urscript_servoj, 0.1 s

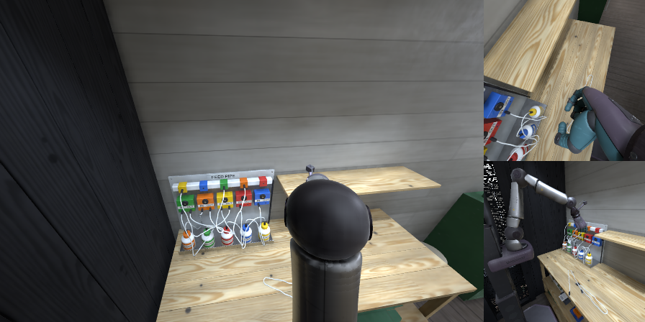R joints -7 18 -37 102 20 40 66, 541 -174 480, 47 45 -76, 0 -86 -51, 13, tips 17 27 107, 17 67 108, 7 44 74, -10 40 66, -21 39 60. Torso joints 917. Base. Camera 32 140 1011, 87 -11 -47, -13 -99 0
servoj([-0.1165, 0.3225, -0.6479, 1.7781, 0.3448, 0.7010, 1.1601])
rq_move(221)
set_thumb([0.017, 0.027, 0.107])
set_index([0.017, 0.067, 0.108])
set_middle([0.007, 0.044, 0.074])
set_ring([-0.010, 0.040, 0.066])
set_little([-0.021, 0.039, 0.060])
set_torso([0.917])
set_base([0.000, 0.000, 0.0000])

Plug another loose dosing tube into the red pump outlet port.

servoj([-0.1179, 0.3221, -0.6480, 1.7785, 0.3441, 0.7008, 1.1612])
set_index([0.017, 0.066, 0.107])
set_little([-0.021, 0.039, 0.059])
set_base([0.000, -0.045, -0.0002])
